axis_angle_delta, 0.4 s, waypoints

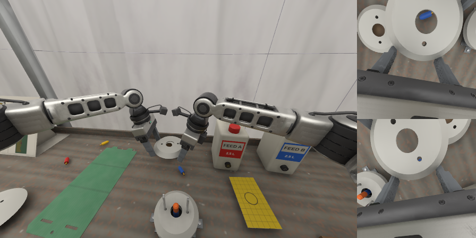R 477 4 129, 10 28 -96, 95 -30 1, 76. L 498 123 129, 0 -29 -96, -100 4 -1, 77. Base. Camera 131 6 457, 88 5 -48, 6 -100 0

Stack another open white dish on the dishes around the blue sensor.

right position: -13.8 -2.1 5.0; rotation: 0.15 -0.01 -0.99 4.7; gripper: 7.5
left position: -13.2 -3.4 4.9; rotation: -0.15 0.11 -0.98 5.6; gripper: 7.5
base: 0.0 0.0 0.0
